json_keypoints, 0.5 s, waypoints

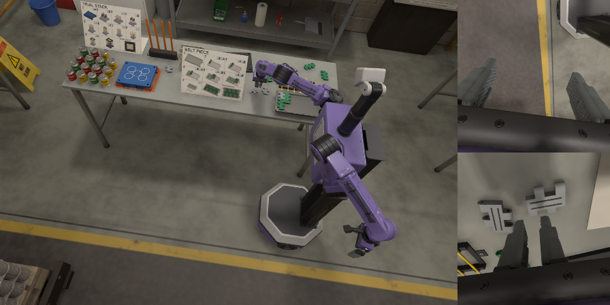R 431 -598 71, 0 -22 -98, 100 0 0, 20. L -7 473 355, 0 0 -100, -29 -96 0, 94. Base. Camera 552 822 1525, 1 -51 -86, -99 -13 7
{"right": {"points": [430.5, -571.8, 187.8, 410.5, -598.4, 70.7, 450.6, -598.2, 70.7]}, "left": {"points": [-7.1, 473.3, 475.2, -24.0, 418.9, 355.1, 9.6, 527.8, 355.2]}, "base": [0.0, 0.0, 0.000]}

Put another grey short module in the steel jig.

{"right": {"points": [429.7, -597.4, 146.6, 409.9, -624.1, 29.6, 449.9, -623.6, 29.5]}, "left": {"points": [-7.2, 472.6, 475.4, -24.0, 418.2, 355.4, 9.5, 527.1, 355.4]}, "base": [-0.1, 0.0, 0.000]}
